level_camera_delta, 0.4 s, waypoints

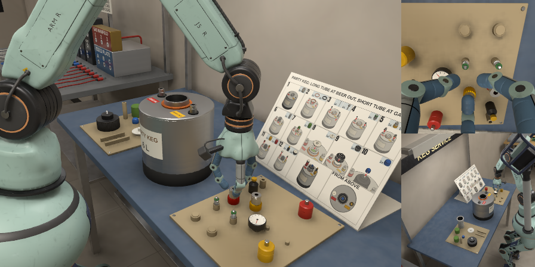R 80 452 664, -1 100 2, -11 -2 99, 26, tips 0 -21 146, 18 11 147, -18 10 147. Base. Camera 556, 0 43 90, 100 -1 0

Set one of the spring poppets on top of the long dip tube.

R502541496499500499499i500500500m499500500
